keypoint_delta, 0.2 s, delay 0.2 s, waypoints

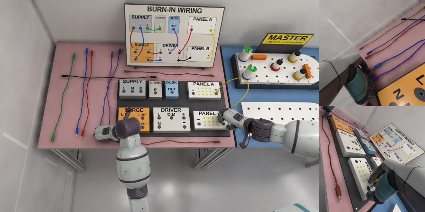R 427 1147 438, 5 99 15, -63 -9 78, 24, tips 21 36 154, 34 80 154, 9 80 155. L -180 1209 362, -1 100 -1, 100 1 1, 0, tips 24 -45 132, 27 -70 135, 9 -56 79. Base. Camera 1201, 7 91 41, 100 -7 0

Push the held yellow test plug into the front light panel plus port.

R468468499502499495497499502t500499500i499501500m501498499 L500501501504500499495500499t502489495i502511494m500500500 B500500500
